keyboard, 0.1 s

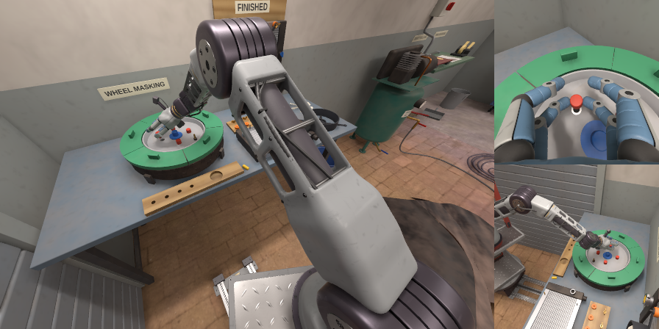R -400 415 612, -81 58 8, 10 1 100, 34, tips 18 -25 146, 18 25 147, -18 16 147, -18 -18 148. Base. Camera 551, 0 72 69, 100 0 0

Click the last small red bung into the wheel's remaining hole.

> d2 f3
